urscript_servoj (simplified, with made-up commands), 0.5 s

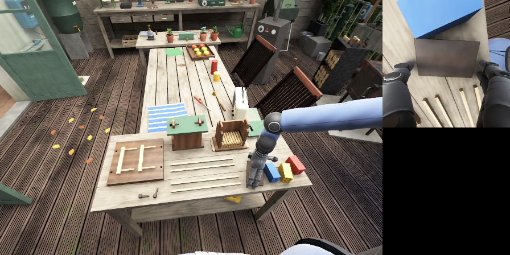R joints 85 60 -123 117 -58 -19 -16, 546 -398 20, 0 -2 -100, -93 38 -1, 152, tips 0 -89 177, 15 86 178, -15 87 178. Torso joints 827. Base. Camera 135 -18 862, 68 -7 -73, -11 -99 0
servoj([1.4886, 1.0538, -2.1396, 2.0378, -1.0177, -0.3252, -0.2717])
rq_move(0)
set_thumb([0.000, -0.089, 0.177])
set_index([0.015, 0.086, 0.178])
set_middle([-0.015, 0.087, 0.178])
set_torso([0.827])
set_base([0.000, 0.000, 0.0000])

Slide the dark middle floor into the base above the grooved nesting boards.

servoj([1.4820, 1.0719, -2.1337, 2.0357, -1.0145, -0.3251, -0.1911])
set_thumb([0.000, -0.088, 0.176])
set_middle([-0.015, 0.086, 0.178])
set_base([0.000, 0.000, 0.0002])
